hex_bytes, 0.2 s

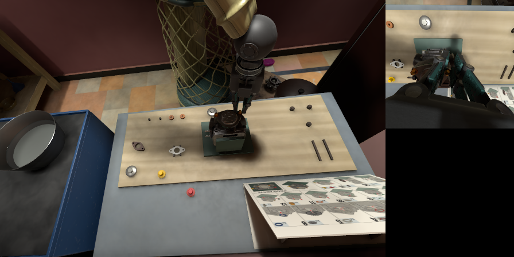R 105 490 348, 0 100 0, 97 0 -23, 14. Camera 670, -9 87 48, 99 10 0

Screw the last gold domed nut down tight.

8018077F58008007FFEC9
